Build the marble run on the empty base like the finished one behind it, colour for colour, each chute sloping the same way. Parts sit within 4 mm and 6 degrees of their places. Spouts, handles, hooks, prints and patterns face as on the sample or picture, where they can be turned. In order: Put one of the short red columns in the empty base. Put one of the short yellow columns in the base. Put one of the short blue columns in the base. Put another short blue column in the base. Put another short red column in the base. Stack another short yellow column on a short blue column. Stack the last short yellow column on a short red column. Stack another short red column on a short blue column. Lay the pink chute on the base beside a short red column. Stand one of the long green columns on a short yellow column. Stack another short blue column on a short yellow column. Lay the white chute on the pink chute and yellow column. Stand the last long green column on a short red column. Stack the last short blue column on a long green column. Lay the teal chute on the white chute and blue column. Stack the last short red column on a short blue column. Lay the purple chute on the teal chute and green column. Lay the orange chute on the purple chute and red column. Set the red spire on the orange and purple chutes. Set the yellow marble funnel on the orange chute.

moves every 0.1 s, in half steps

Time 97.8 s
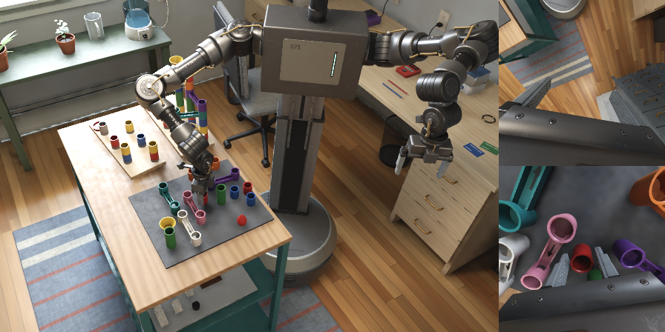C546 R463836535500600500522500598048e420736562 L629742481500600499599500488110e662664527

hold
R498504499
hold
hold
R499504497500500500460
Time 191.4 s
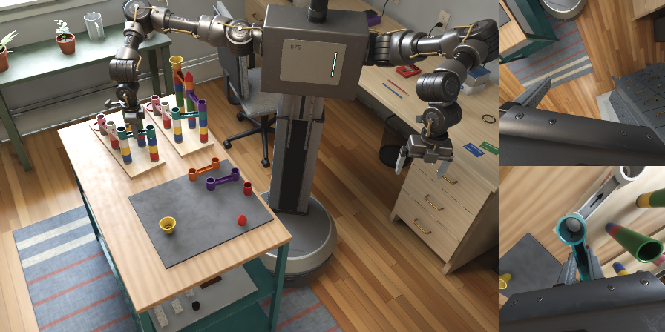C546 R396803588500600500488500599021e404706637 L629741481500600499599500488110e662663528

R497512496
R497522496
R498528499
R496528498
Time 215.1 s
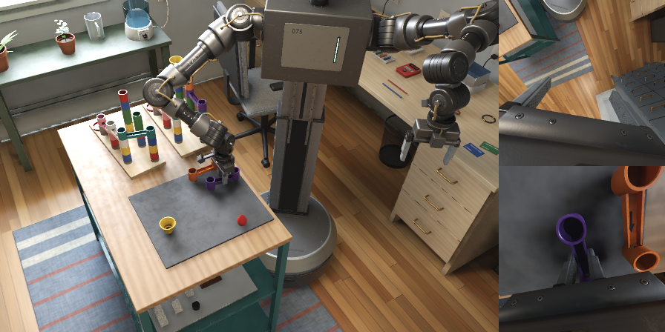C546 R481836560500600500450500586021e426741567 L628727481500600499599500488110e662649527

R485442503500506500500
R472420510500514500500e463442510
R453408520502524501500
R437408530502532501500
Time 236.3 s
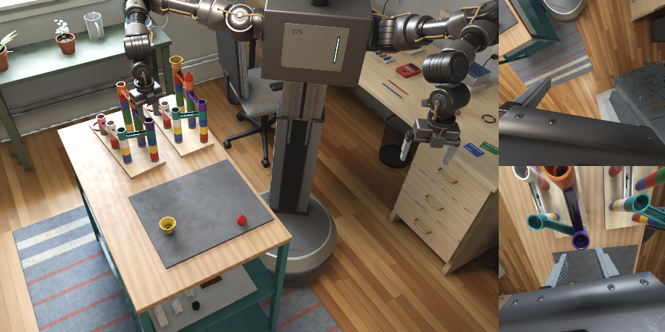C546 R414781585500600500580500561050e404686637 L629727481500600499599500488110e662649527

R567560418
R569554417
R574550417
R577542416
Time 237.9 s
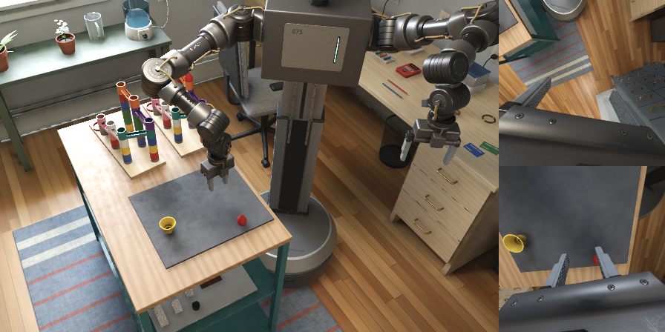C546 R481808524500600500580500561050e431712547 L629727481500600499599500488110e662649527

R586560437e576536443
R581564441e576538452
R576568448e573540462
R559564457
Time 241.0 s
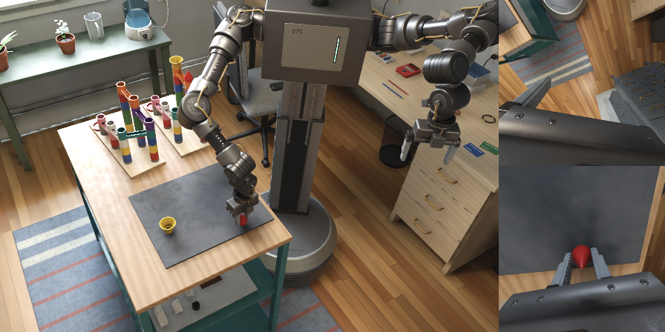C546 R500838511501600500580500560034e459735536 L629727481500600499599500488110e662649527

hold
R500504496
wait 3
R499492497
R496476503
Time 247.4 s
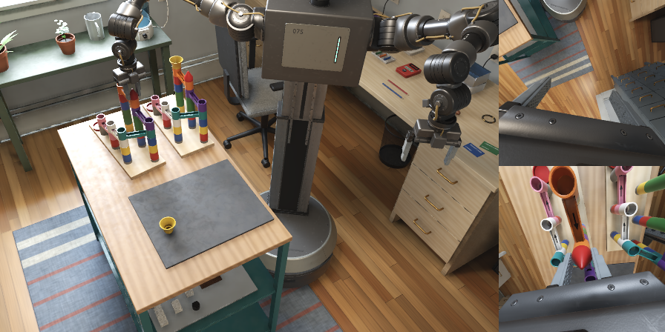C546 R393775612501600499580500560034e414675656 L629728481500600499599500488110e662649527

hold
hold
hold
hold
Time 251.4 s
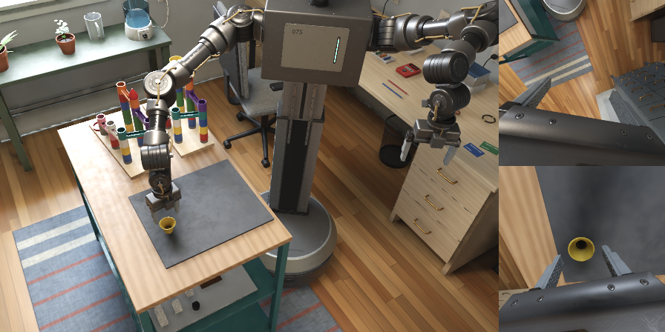C546 R434824501500600500580500561072e432727551 L629727481500600499599500488110e662649527

R499540493
R497522496
hold
hold
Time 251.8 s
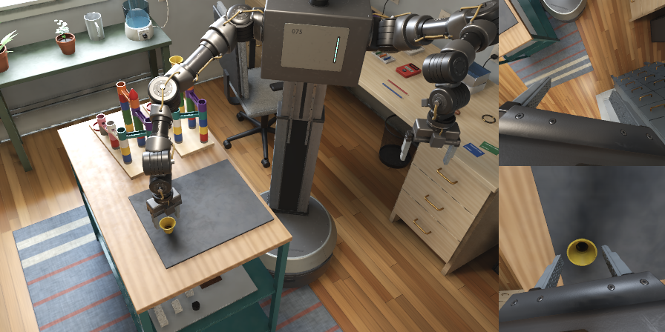C546 R434828501500600500580500561072e435730550 L628727481500600499599500488110e662649527

hold
hold
hold
R498508495
hold
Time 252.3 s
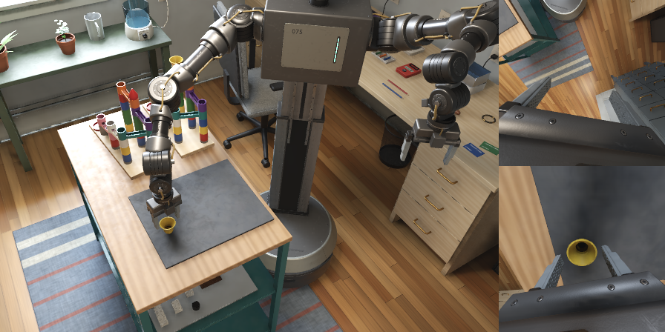C546 R434828501500600500580500560072e434730550 L629727481500600499599500488110e662649527

hold
R498508495
hold
hold
R497518494
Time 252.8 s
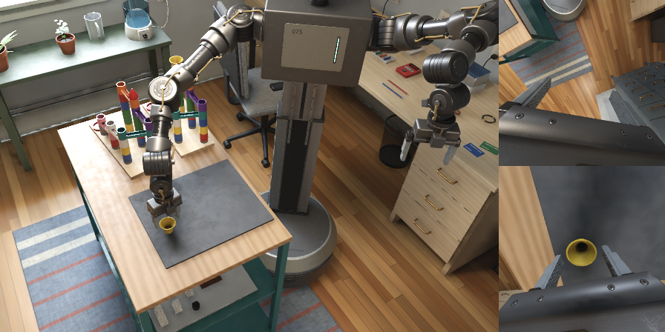C546 R434829501500600500580500560072e435730550 L629727481500600499599500488110e662649527

R496530495
R496536495
R498530492
R498522492
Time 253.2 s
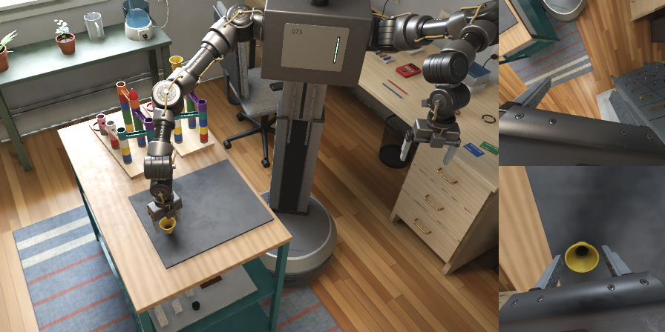C546 R434834501500600500580500561072e437733549 L629727481500600499599500488110e662649527

hold
hold
hold
R497508494500500500460
R497508494500500500460
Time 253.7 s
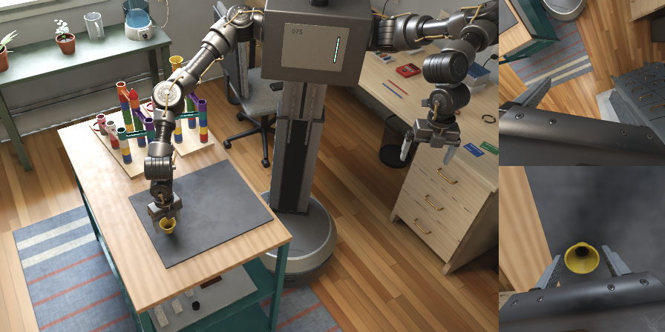C546 R434834501500600500580500561072e438734549 L629727481500600499599500488110e662649527

R498508495500500500460
R498506495500500500460
R497506494500502500490
R497506494500502500490
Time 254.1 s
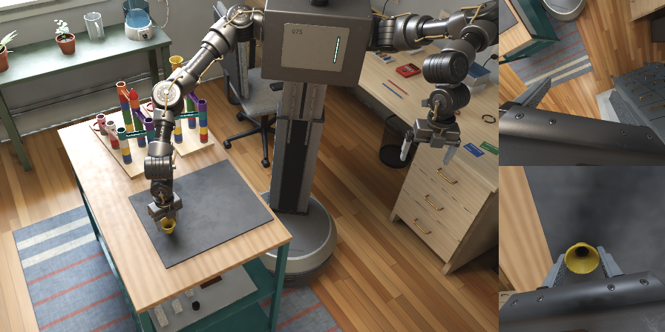C546 R434834501500600499580501560056e437734549 L629727481500600499599500488110e662649527

R497508494503500499490
hold
hold
R498506495500500500500
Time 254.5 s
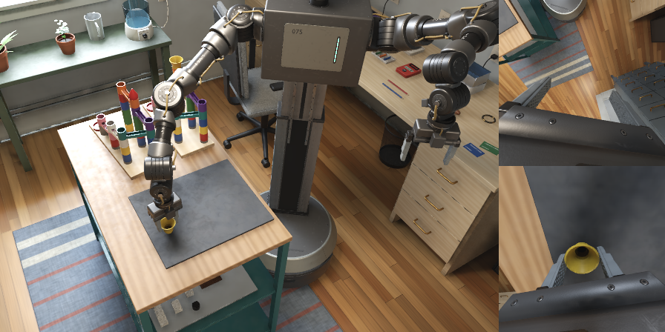C546 R434834501500600500580500560056e438734548 L629727481500600499599500488110e662649527

hold
hold
hold
hold
R497492494
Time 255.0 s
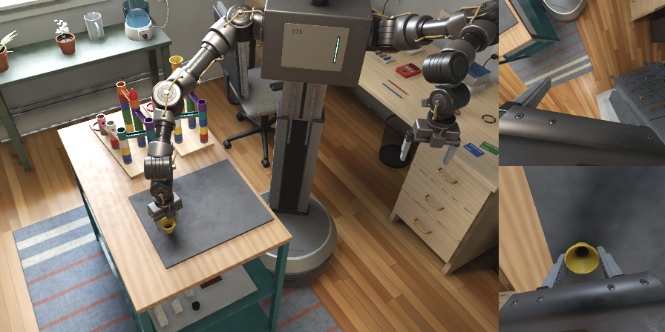C546 R434834501500600500580500560056e437734549 L629727481500600499599500488110e662649527

R493474496
R474450506
R455436521
R432428534
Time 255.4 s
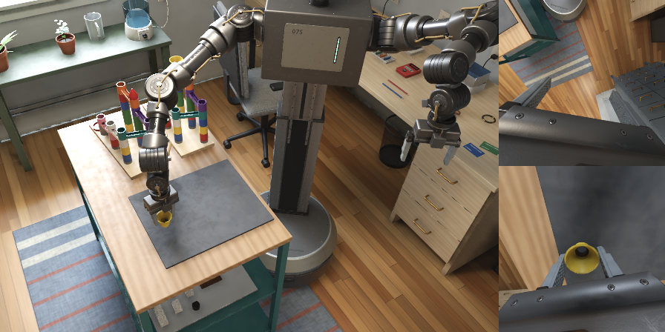C546 R430825503500600500580500560056e430728553 L629727481500600499599500488110e662649527

R419432545
R413438553
R412442557
R411446564
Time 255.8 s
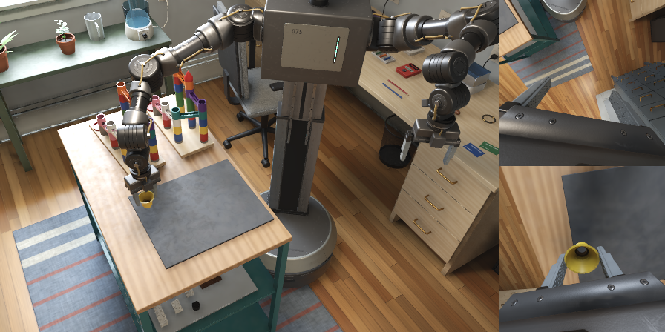C546 R414811514500600500580500560056e417718565 L628727481500600499599500488110e662649527

R414452567
R415458575
R418462581
R421466587
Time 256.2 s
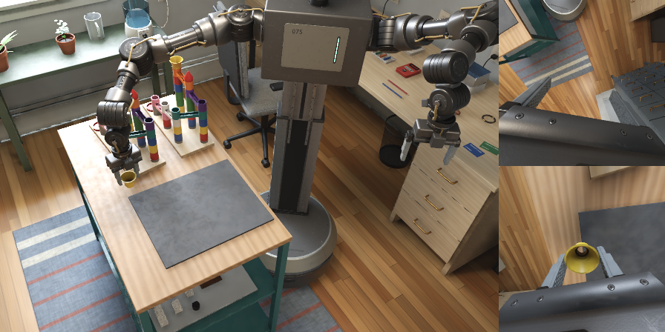C546 R397801530500600500580500560056e408712580 L629727481500600499599500488110e662649527

R426470592
R432474597
R439476601
R447476603
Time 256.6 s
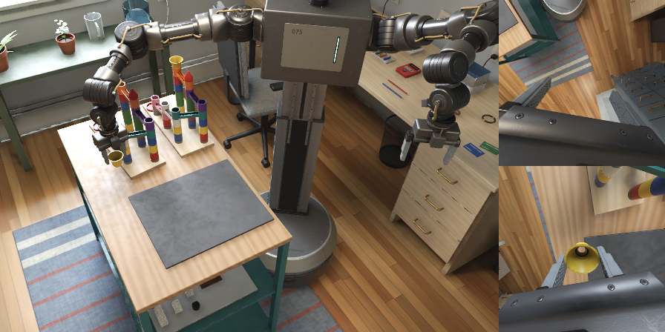C546 R384795549500600500580500560056e403707598 L628727481500600499599500488110e662649527

R451474608
R459470610
R466466611
R474460608
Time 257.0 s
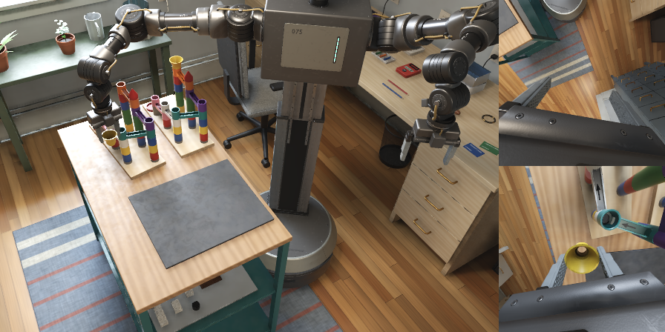C546 R376789571500600500580500560056e401701618 L628727481500600499599500488110e662649527

R479456611
R485452608
R490448608e530438618
R496446609e538418611
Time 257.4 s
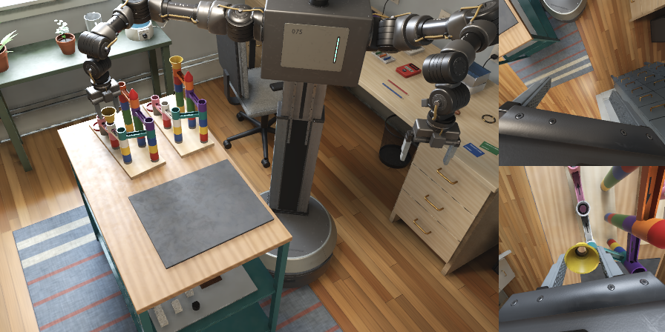C546 R373779594500600500580500560056e404693637 L628727481500600499599500488110e662649527

R500446606e545404602
R504446607e554406599
R507450606
R510458608
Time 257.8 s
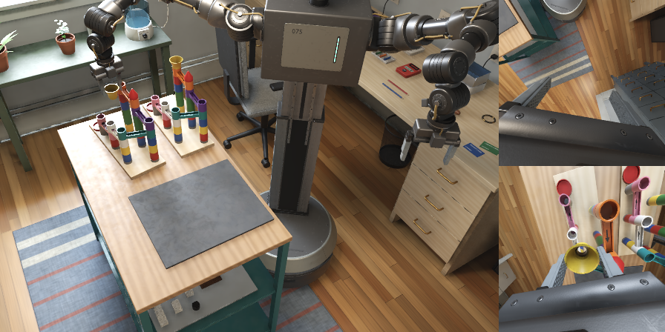C546 R373768615500600500580500560056e412677653 L629727481500600499599500488110e662649527

R513468602
R515488583
R510506558
R505518528
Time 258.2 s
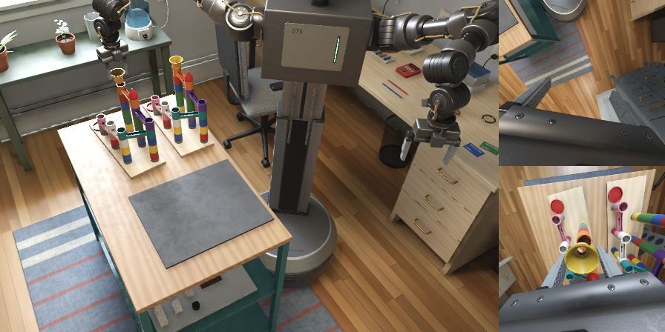C546 R376764633500600500580500560056e419671664 L629727481500600499599500488110e662649527

R501520507
R497516496
hold
hold
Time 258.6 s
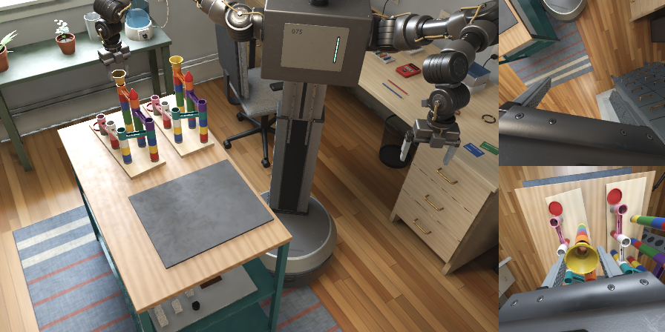C546 R376767634500600500580500560056e419672664 L628727481500600499599500488110e662649527

R501500498
hold
R499502497502500501500
R499506497504500502500
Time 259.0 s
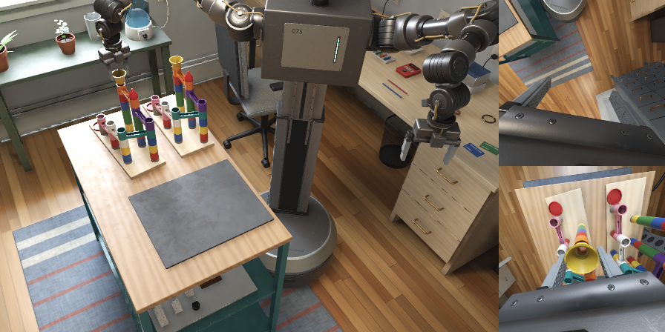C546 R376767634500600500580500560056e419672665 L629727481500600499599500488110e662649527

R499510497
R501512498
R501516498
R499520497
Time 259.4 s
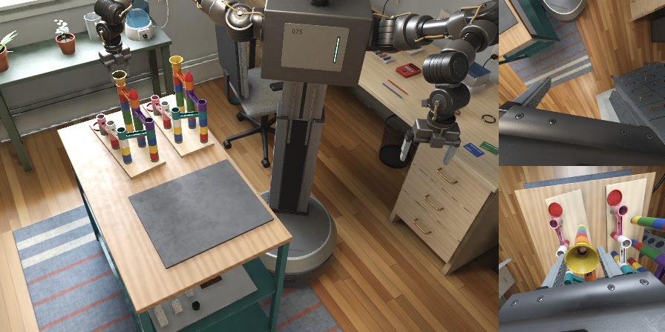C546 R377769634499600501580500560056e419673664 L629727481500600499599500488110e662649527

R498524499
R498524499
R498522499
hold
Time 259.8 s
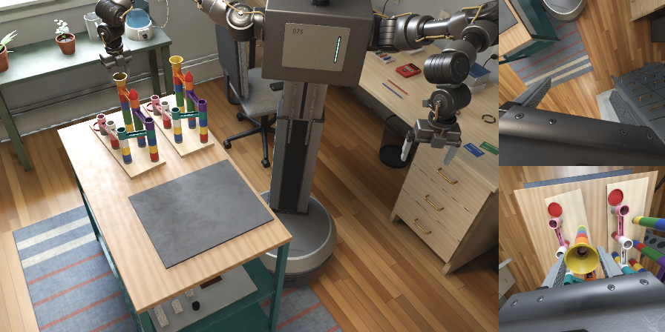C546 R377771635499600501580500560056e419674664 L629727481500600499599500488110e662649527

R497516496
R496508495
R496504495
hold
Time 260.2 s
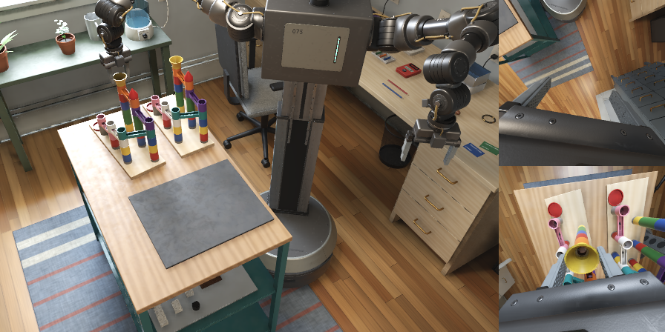C546 R376771634499600501580500560056e419674664 L629727481500600499599500488110e662649527

R499504497
hold
hold
hold
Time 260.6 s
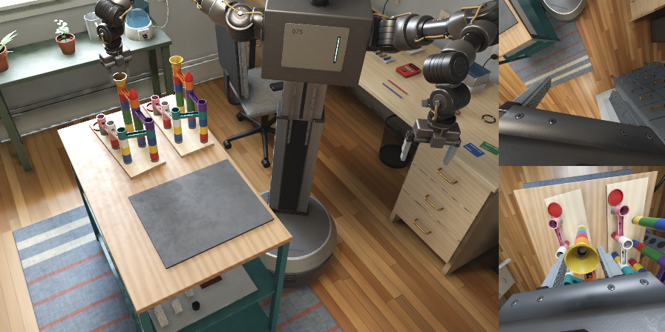C546 R377771634499600501580500560056e419674664 L629727481500600499599500488110e662649527

R499504497500500500514
hold
hold
hold
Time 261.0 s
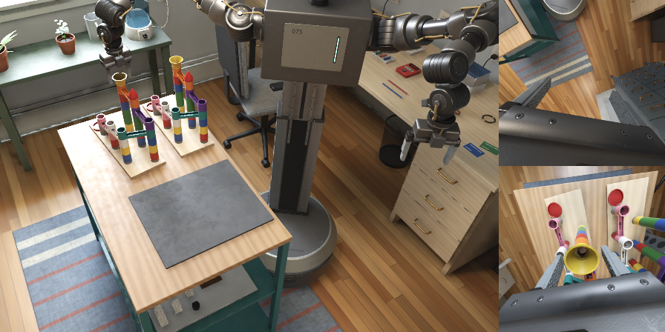C546 R377771634499600501580500560070e419674664 L629727481500600499599500488110e662649527

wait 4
R499500497
hold
R499500497
hold
hold
R499488497
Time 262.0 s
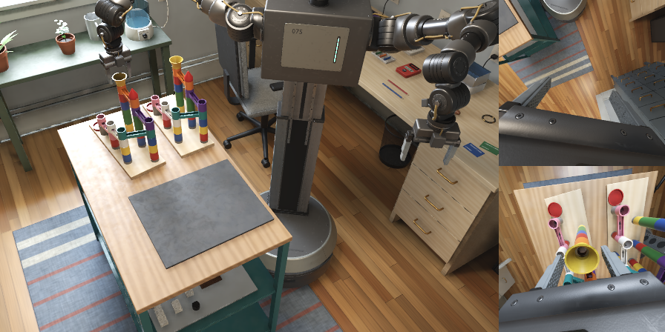C546 R376771634499600501580500560070e419674664 L629727481500600499599500488110e662649527

R499474497498500499500
R500450500
R498436508e531466526
R492434528
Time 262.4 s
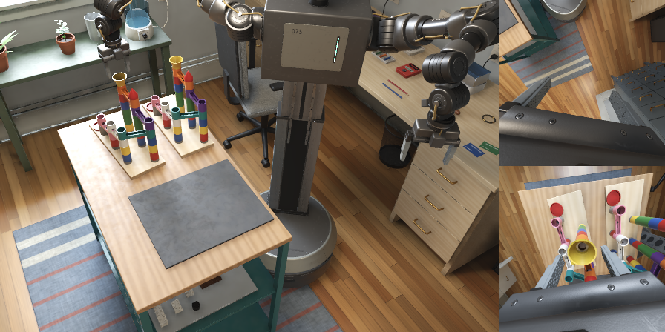C546 R376762635500600500580500560070e421669665 L628727481500600499599499488110e662649527

R487444550
R481452569
R478458579
R482466572
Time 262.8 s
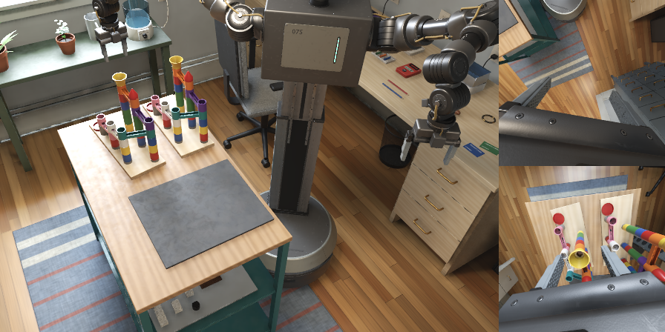C546 R373751648500600500580500560070e426663668 L629727481500600499599500488110e662649527

R487474554
R491484534
R492490519
hold
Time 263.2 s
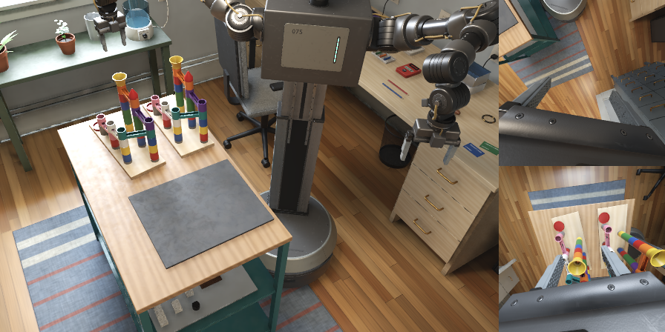C546 R371747657500600500580500560070e428660669 L629727481500600499599500488110e662649527

hold
hold
hold
R501502498
hold
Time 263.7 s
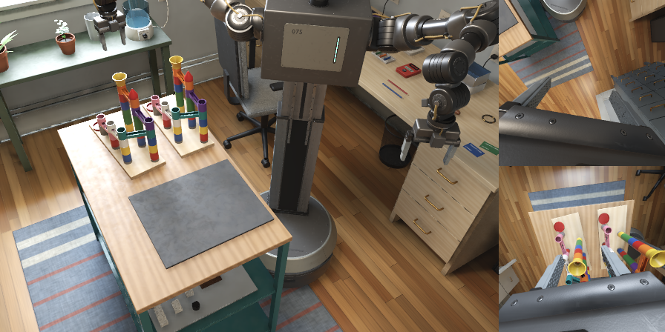C546 R371747657500600500580500560070e428660669 L629727481500600499599500488110e662649527

hold
hold
hold
hold
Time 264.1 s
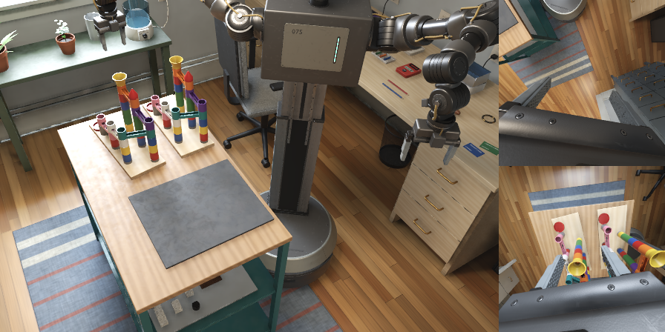C546 R371747657500600500580500560070e428660669 L629727481500600499599500488110e662649527

hold
hold
hold
hold
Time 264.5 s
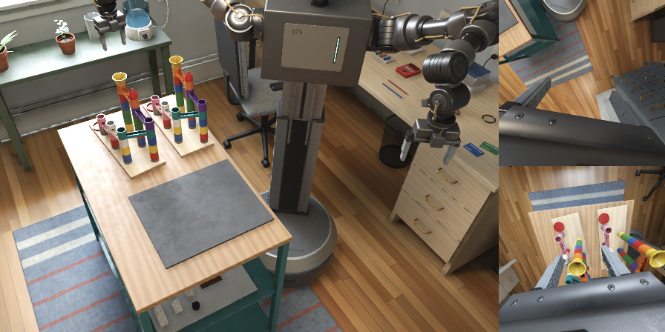C546 R371747657500600500580500560070e428660669 L629727481500600499599500488110e662649527

done
